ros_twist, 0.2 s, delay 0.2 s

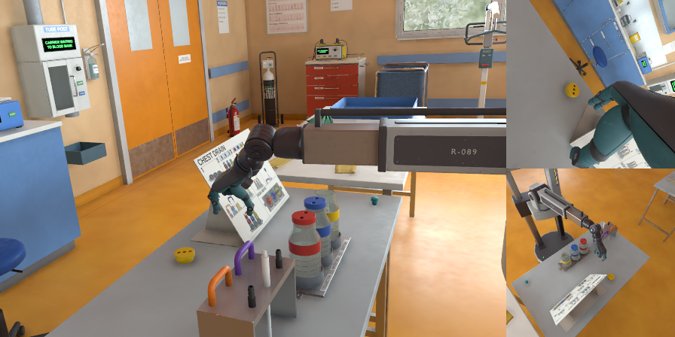R 753 176 932, 7 -31 -95, 97 24 -1, 76, tips 15 2 122, 23 93 122, 6 93 123, -8 32 78, -18 32 70. Base. Camera 73 1001 1374, 56 -77 -30, -82 -57 -6

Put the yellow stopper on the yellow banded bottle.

twist: {linear: {x: 0.198, y: 0.051, z: -0.132}, angular: {x: -0.06, y: -0.05, z: 0.29}}
gripper: {position: 0.077}
thumb: {thumb_x: 0.000, thumb_y: 0.000, thumb_z: 0.000}
index: {index_x: 0.000, index_y: 0.000, index_z: 0.000}
middle: {middle_x: 0.000, middle_y: 0.000, middle_z: 0.000}
ring: {ring_x: 0.000, ring_y: 0.000, ring_z: 0.000}
little: {little_x: 0.000, little_y: 0.000, little_z: 0.000}
cmd_vel: {linear: {x: 0.000, y: 0.000}, angular: {z: 0.00}}
